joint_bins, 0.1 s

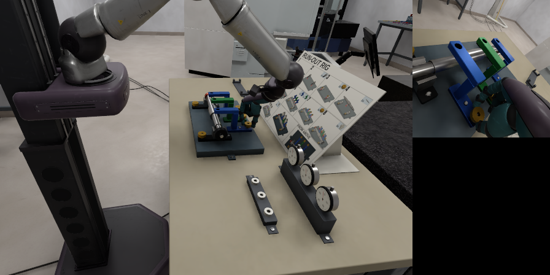R joints 23 63 15 69 17 72 -132, 566 -51 914, -1 0 -100, -34 94 0, 6, tips 5 31 125, 26 61 125, 7 44 76, -9 40 68, -21 39 61. Torso joints 775. Base. Camera 240 -740 1331, 20 81 -55, 98 -22 4

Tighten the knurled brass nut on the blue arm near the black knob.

128 128 128 128 128 128 128 0 129 128 127 128 128 128 128 128 128 128 128 128 128 128 128 128 128 128 128
